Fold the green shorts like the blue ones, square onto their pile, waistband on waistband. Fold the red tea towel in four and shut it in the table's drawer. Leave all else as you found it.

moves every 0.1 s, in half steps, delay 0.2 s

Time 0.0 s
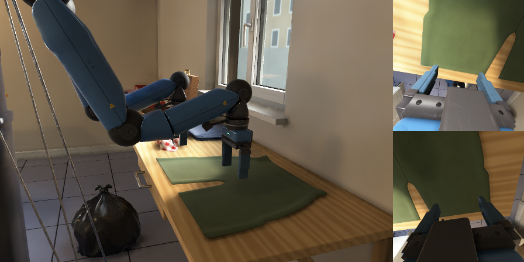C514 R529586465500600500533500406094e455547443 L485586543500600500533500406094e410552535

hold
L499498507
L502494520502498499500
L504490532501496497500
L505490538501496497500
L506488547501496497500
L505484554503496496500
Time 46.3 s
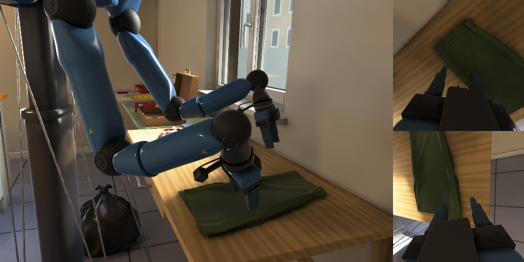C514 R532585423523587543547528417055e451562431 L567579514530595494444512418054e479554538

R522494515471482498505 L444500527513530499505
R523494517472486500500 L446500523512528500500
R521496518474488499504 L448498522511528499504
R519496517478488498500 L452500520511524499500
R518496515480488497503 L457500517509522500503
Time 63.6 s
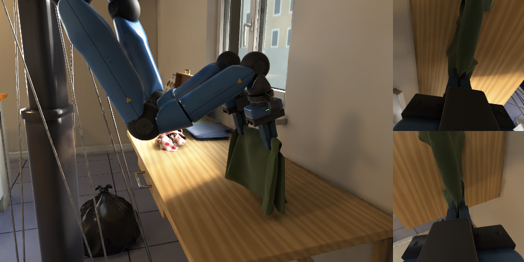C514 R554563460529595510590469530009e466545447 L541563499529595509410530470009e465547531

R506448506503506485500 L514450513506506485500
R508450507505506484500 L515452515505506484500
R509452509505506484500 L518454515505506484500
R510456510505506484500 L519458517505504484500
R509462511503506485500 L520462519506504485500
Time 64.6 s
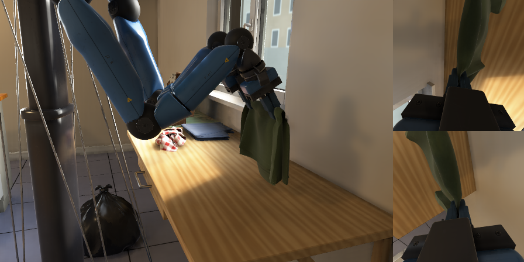C514 R558543465553584511582446517008e466545450 L549543505553584511418554483009e467546531

R508486518500516496500 L524486523500514496500
R507486521500516496500 L526486527502516495500
R510486522499516494500 L527486528501516493500
R510486526499516494500 L528486530499514494500
R509488529500516496500 L531486531500514496500
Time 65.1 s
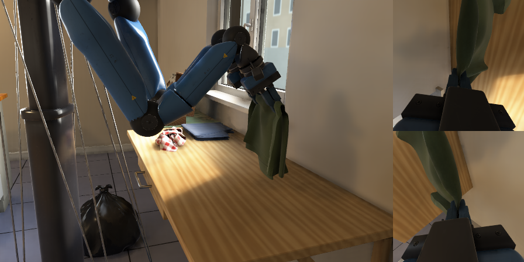C514 R560539470558581503581442506008e467543454 L555539511558582503419558494009e469546534

R510488531500516496500 L532488533500516496500
R511488533502514495500 L533490534499514494500
R512490534502514495500 L533490534501514493500
R511492533500514496500 L530490533502514495500
R510492534500514496500 L530492533500512496500
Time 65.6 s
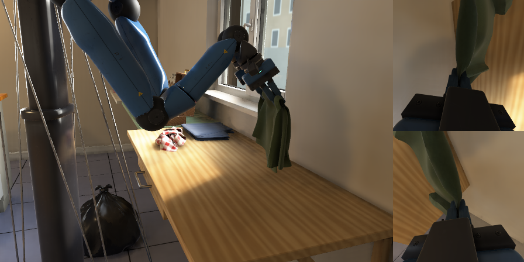C514 R563536479561579495579439495008e470541460 L564537519561579495421561504009e472545539

R509494532500512496500 L529494532500512496500
R509494532500510496500 L528494530500512496500
R509494529500510496500 L526494529500510496500
R508496527501510497500 L525496527501508497500
R508496527501510497500 L524496526501508497500
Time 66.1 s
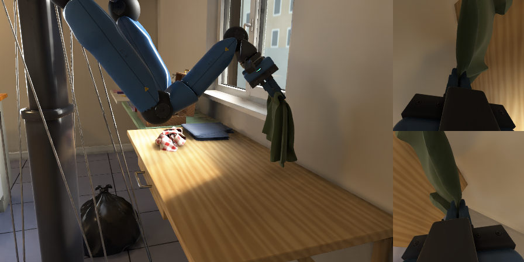C514 R567535489563576487575436486008e473537468 L573535529563577487425564514009e477543545

R507498526501508497500 L523496524501508497500
R506496522501506497500 L520496523500508496500
R505496520501506497500 L519496521500508496500
R504498519499506498500 L516496521501506497500
R504498516499506498500 L514498517501504497500
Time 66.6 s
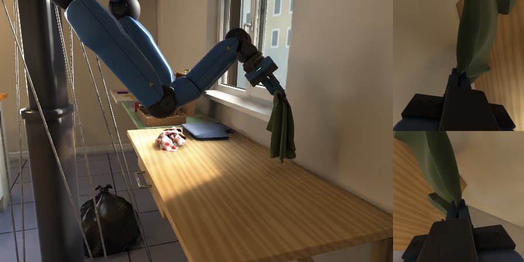C514 R569534495563575483573434481008e474535472 L579535535563575482427566519009e480542548

R502498512501506497500 L512498516501504497500
R501498506
L502498503
hold
hold
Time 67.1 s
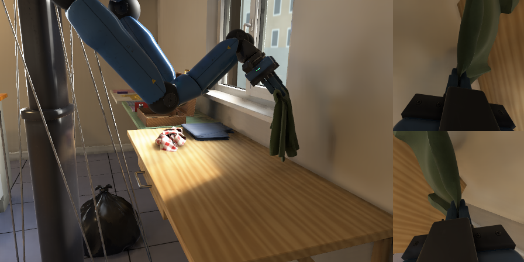C514 R570534500564574480571433477008e475533475 L583535539564574479429567522009e482540551

hold
hold
hold
hold
hold
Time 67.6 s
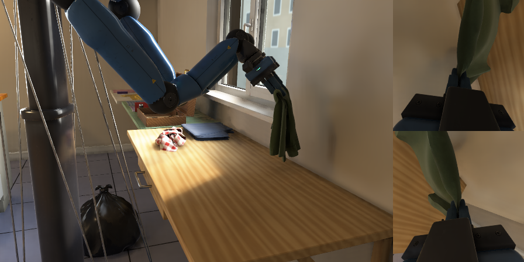C514 R570534500564574480571433477008e475533475 L583535539564574479429567522009e483540551

hold
hold
hold
hold
hold
hold
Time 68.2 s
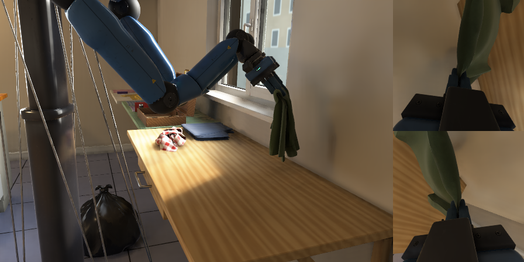C514 R570534500564574480571433477008e475533475 L583535539564574479429567522009e483540551

B500500501
B498505507
B494515518
B489524530
B486532540
B483537547
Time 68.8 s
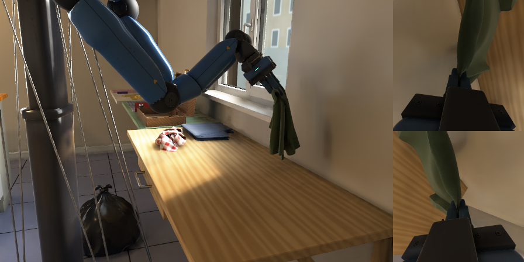C514 R570535508564575483572434479008e475533480 L580535548564575483428567520009e480540556

B481540551
L495496503 B481540551
B483537547
B485532542
B488525534
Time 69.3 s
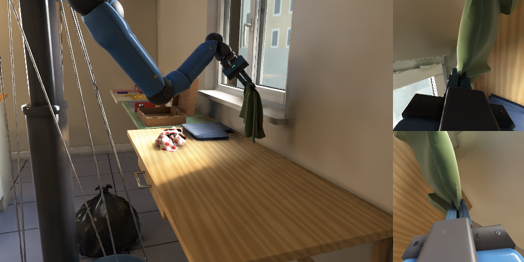C514 R555534561567574494574433493008e469532512 L558535602567574494426567506009e461540587

B493518523
B497509511
B501508510
B504517521
B507532536
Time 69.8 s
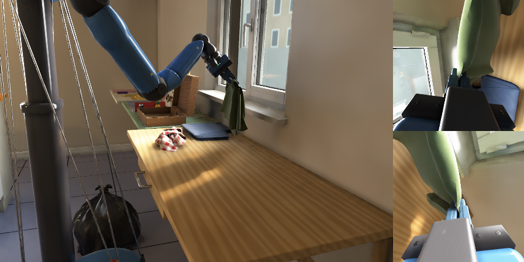C514 R544534584567574500574433500008e462532531 L544534626567574500426567499009e446540605

B508544548
B509552558
B510554561
B510552559
B508544551
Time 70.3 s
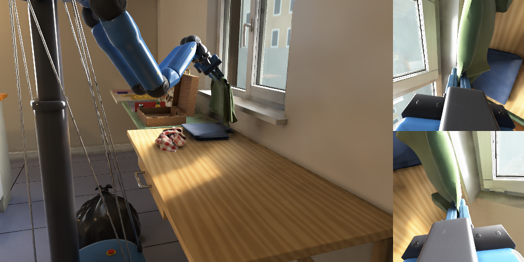C514 R533535631566575512573433513008e461533559 L525535671566574512427567487009e433540630

B506533539
B503519523
hold
hold
hold
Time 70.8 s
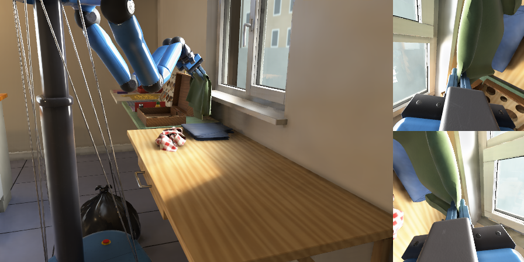C514 R515534669564574521571433523008e453532592 L501535708564574521430567476009e414540658

hold
hold
hold
hold
hold
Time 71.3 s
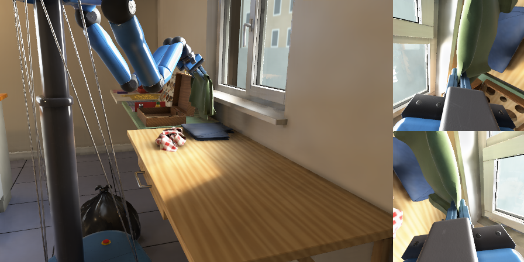C514 R516534668563574521571433523008e453533592 L502535707564574521430567477009e414540658

hold
hold
R500500500 L500500500500500500500
R498500501 L498500501
hold
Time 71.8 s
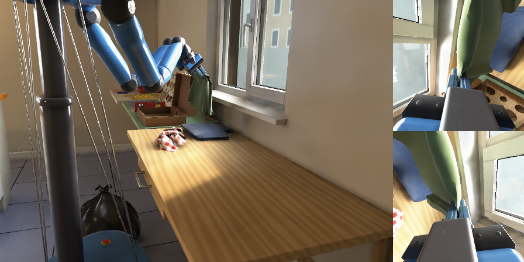C514 R516534668563574521571433523008e453533592 L502535707564574521429567477009e414540658

hold
hold
hold
hold
hold
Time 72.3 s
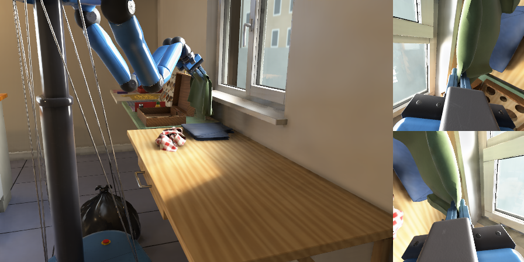C514 R515534668563574521571433523008e453533592 L502535707564574521429567477009e414541658

hold
hold
hold
hold
hold
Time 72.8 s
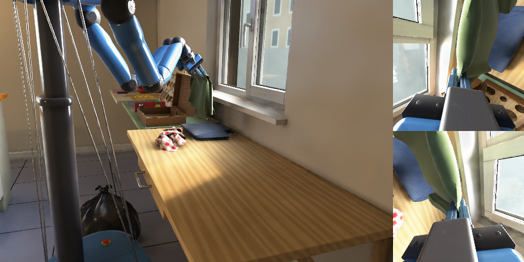C514 R516534668563574521571433523008e453533592 L502535707564574521429567477009e414541658

hold
hold
hold
hold
hold
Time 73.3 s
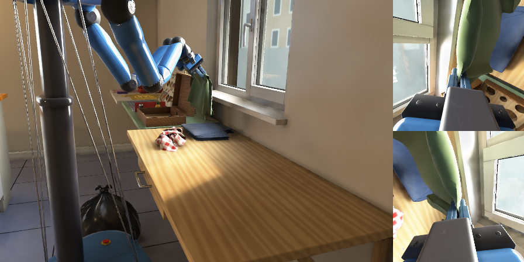C514 R516534668563574521571433523008e453533592 L502535707564574521429567477009e414541658

hold
hold
hold
hold
hold
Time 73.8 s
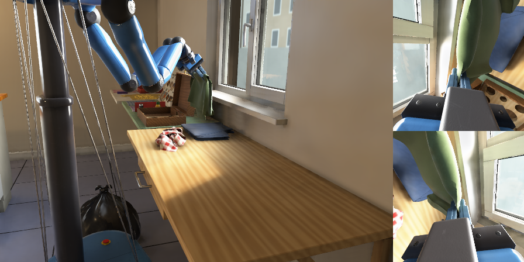C514 R516534668563574521571433523008e453533592 L502535707564574521429567477009e414541658

hold
hold
hold
L500498500
R504504500501498497500 L504502503503498496500
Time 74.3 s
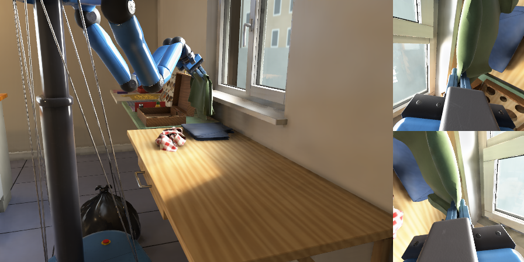C514 R516534668563574521571433523008e453533592 L502535707564574521429567477009e414541658

R511508503502498492500 L510506506502498492500
R519510505501500490500 L520508507502500492500
R528508509501500490500 L529506511502500492500
R542506513504500491500 L540504514503500489500
R550504516504500491500 L550504516503500489500
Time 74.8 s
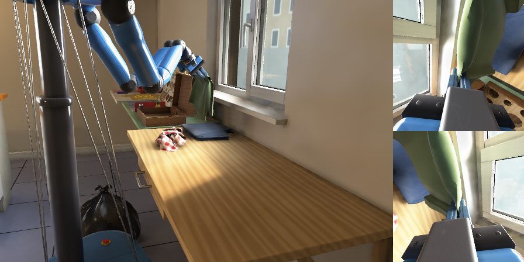C514 R519536669567571522567429522008e453533591 L506536708567571522433570478009e414541657

R564502519502498492500 L562502520502498492500
R573504523502498495500 L571504524502498495500
R575514524502500495500 L576512526502500495500
R573528523502500495500 L572526526503500494500
R556552519502500492500 L556552519502500492500
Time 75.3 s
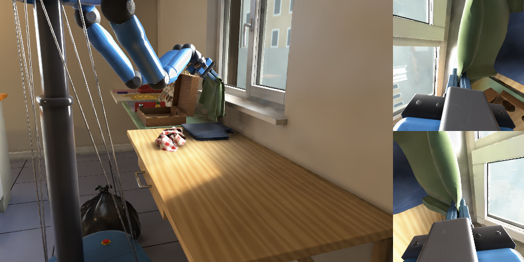C514 R535538675571566524563425521008e459529594 L522538714571566524437575479009e420537660

R536576512504500491500 L534576511504500491500
R499596498502498492500 L497594499504498491500
R464604486502498492500 L464604488502498492500
R431608475502500492500 L429608476502500492500
R406610468502500492500 L406608468502500492500
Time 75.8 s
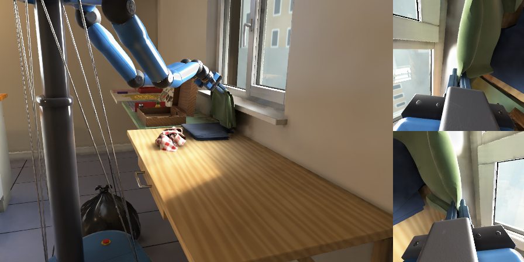C514 R543561677575561525558421519008e461530592 L529561717575561526443580481009e419538658

R394608463504500491500 L397606464504500491500
R397602464504500491500 L398600465504500491500
R413586468502500492500 L413584471502500492500
R433568475 L433566478
R463538487501500497500 L464538488501500497500
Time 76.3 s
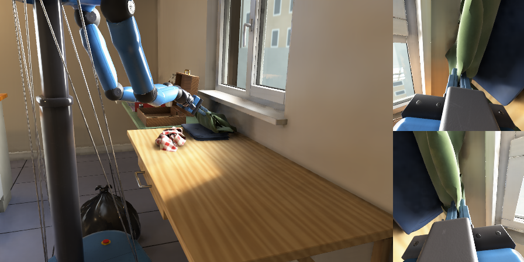C514 R519586669579555527552416517008e447542580 L505586708579555527448584483009e398550646

L489512497
hold
R502500499
hold
hold
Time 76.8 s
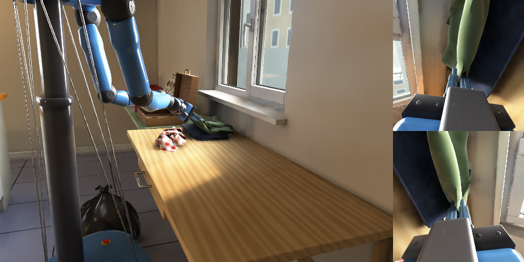C514 R512593667580553527550415517008e443545576 L499593706580553527450585484009e389553640

hold
R496502497498500501500 L497504499
R494508497 L492510498498500501500
R488516495499500503500 L486514496497500504500
R483518494499500503500 L484518495
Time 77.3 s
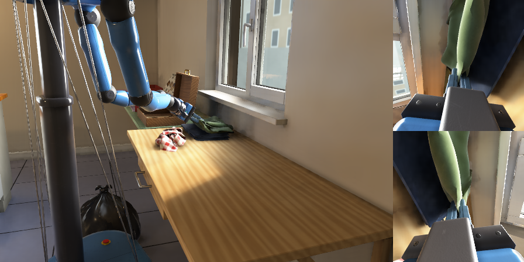C514 R511594667580554527551416517008e443545576 L498594706580553527449585483009e389553640

R481518495499500503500 L482520496499500503500
R483520494497500504500 L482518496500500504500
R485516494497500504500 L486514496500498504500
R491512496499500503500 L489510497499498503500
R496506497 L495506498498500501500
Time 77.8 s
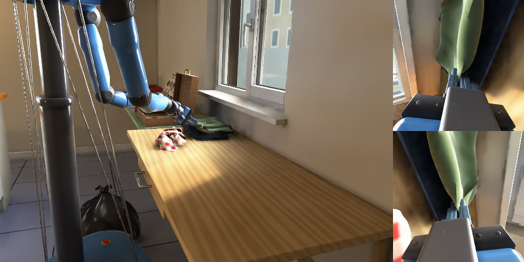C514 R507599665578557526554418518008e442545575 L494599705578557526446582483009e387553639

R497502499
hold
hold
R499496498500500500525 L498496501500500500525
R499494498 L497494499
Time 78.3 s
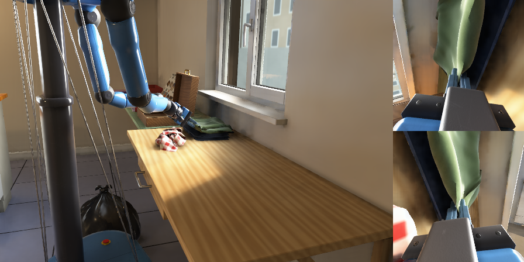C514 R506600665578557526555418518008e441545575 L493600704578558526445582482009e387553639

R488488495 L486488496
R475482489 L475482491
R464474486 L465474487
R461468488500500500513 L462468485500500500507
R466466489500500504500 L467466486497498504500
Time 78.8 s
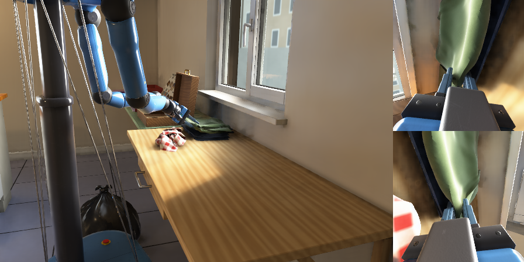C514 R502597663577558526555418518033e439547571 L488596703577558526445582482034e383554635

R476466490498502513505 L476468490494496510505
R484466493497506520500 L483470494489496518500
R490468494496508525504 L484468495485494522504
R492468493497508527500 L485468497486492524500
R491466491498506529505 L486470496487492526505
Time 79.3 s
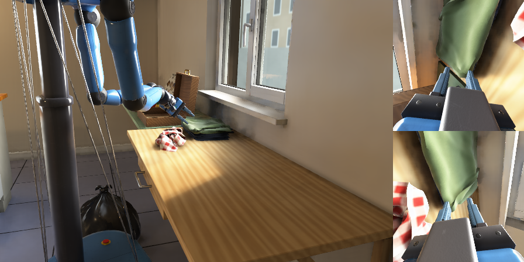C514 R495588661571566523564425518045e438549568 L482588700571566524439575476045e380554633

R490468490498506529500 L488470495484492525500
R491470489495506528504 L488470495484492525504
R491472489495506528500 L491470496484492525500
R493472488497508527500 L494472497484492525500
R494474485500510525500 L494470497484490520500
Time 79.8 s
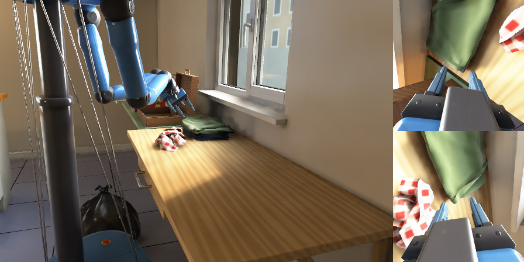C514 R492579658550585517584448515054e442546573 L478579699550585518425553460054e389553640

R495474482504512523500 L496468497483486514500
R496476477505516520500 L498466497482482508500
R498478471507518517503 L500466496481480504503
R501478465509518516500 L501468497480480502500
R504478459507518517500 L503468498480478502500
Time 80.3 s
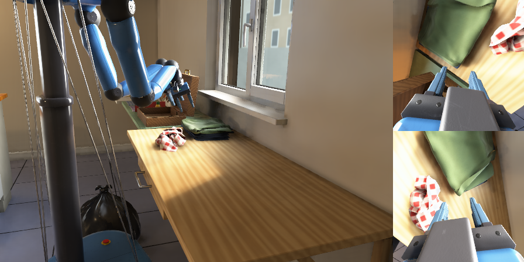C514 R491573653535593515593465504054e445545574 L477572698538592510426537443054e397550646

R504480459506516515500 L504470500483480503500
R504484459508514514500 L503474498485482502500
R505488463507514512500 L503478498485484502500
R505488468506512510500 L503480498488486502500
R503490473504508507500 L504484500491490500500
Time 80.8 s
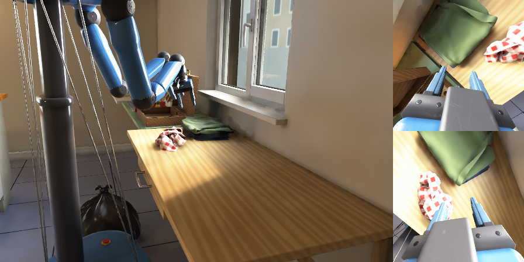C514 R492568642523596518597479487057e447547569 L478564698535594502438525425057e402547652

R502494478501506506500 L503490501493492499500
R501496490 L501494502
L500498500498498501500
hold
hold
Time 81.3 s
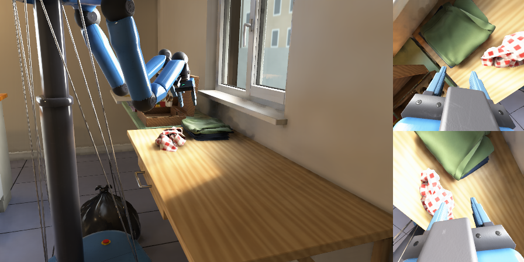C514 R493566637519596519597485481057e447548565 L478561698535594498444519419057e405546654

hold
hold
hold
L498498501
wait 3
R498502492501506502500 L497504495499496503500
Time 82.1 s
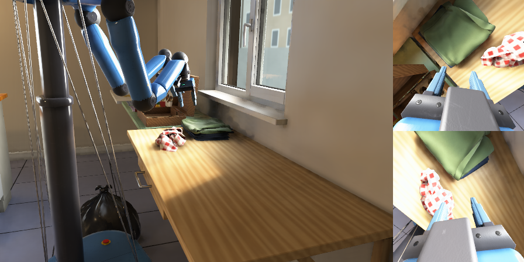C514 R493566637519596518597484481057e448548565 L478561698534594498444519419057e405546654

R494506485499510503497 L495508491497490504497
R492508477500512504500 L492512486498484505500
R490510474498516505500 L491514484498480508500
R488516470498520505500 L490520478496476509500
R484520468498522508495 L489524476494472510500
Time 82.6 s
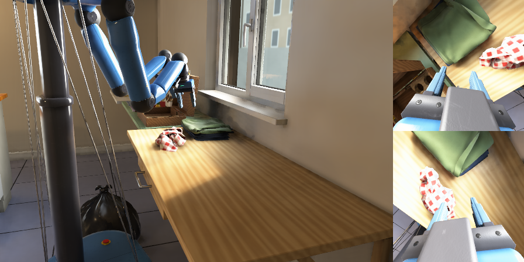C514 R491568633518597516595487472054e446550562 L477563695530595500453515413057e404546652

R482524464499524510500 L488528475495470512496
R481526462498526508500 L487530473495470512493
R481530462498526508500 L487532473495470512500
R480530465498524508496 L487534473493470513500
R481532467498524508500 L489536472493468513500
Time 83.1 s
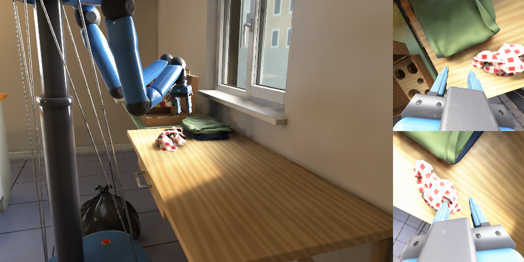C514 R487574624514598512588493453049e443552557 L474570689521598502475508403047e403548648

R480534468499526510497 L489536472495468512496
R480536468499526510500 L489536472495470512500
R480536468498526508500 L489538472495470512497
R479536471497524506500 L491538471494468510500
R478538473495522507496 L492540473496468509500
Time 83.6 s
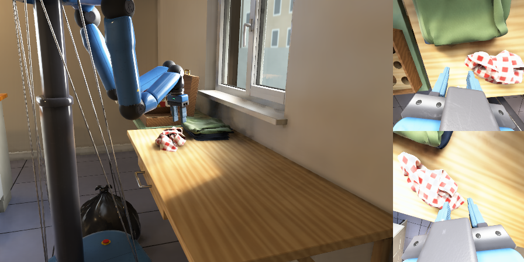C514 R482583615508599507574499433042e438553548 L471580682509600502504501400040e401550644

R479538475495520507500 L494542473498468505500
R483538478497520506500 L494544473499470503497
R484536479497518506500 L493540476499474503500
R486532483496514505497 L495534480497478504500
R489524488497512504500 L498526485499482503500
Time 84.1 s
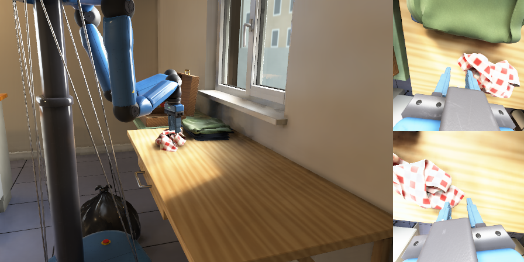C514 R477594608502600502559501419038e434554541 L469592674502600501534500406037e398551640

R491518491497510504500 L498520488499486503500
R494510494 L498512492500492500500
hold
hold
hold
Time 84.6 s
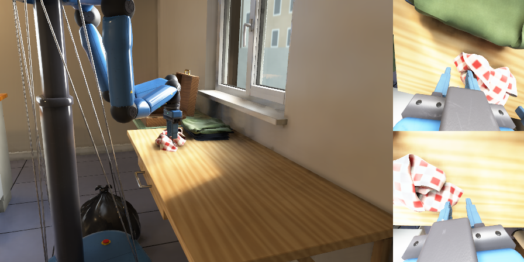C514 R474599605500600500552500414035e432554539 L468598671500600500546500411037e396552638

hold
hold
R501500502 L501498502
hold
hold
R500498500 L500500500
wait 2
R500504500 L502504499
R500510500500498500500 L503510498
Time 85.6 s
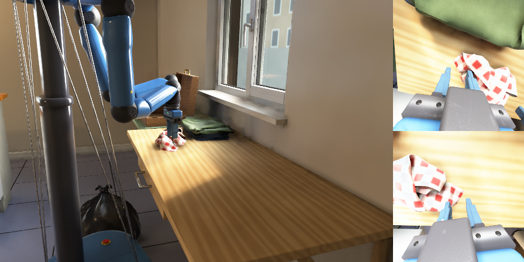C514 R474599605500600500552500414035e433554539 L468598671500600500546500411037e396551638

R500516500 L504516495
R500518500500498500500 L504520495500498500500
R500522500500496500500 L505524497
R501524502500494500500 L507528496
R501528502 L504530495
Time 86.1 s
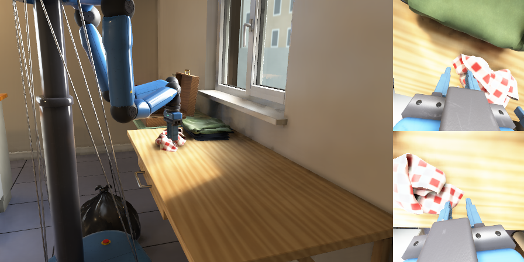C514 R474602605500600500553500415035e432554539 L469601670500600500546500411037e396551638

R499528503502496499500 L503530496500498500500
R498528501 L503530496
R498528501 L503530496
R498526501 L501526497
R498522501 L499522498
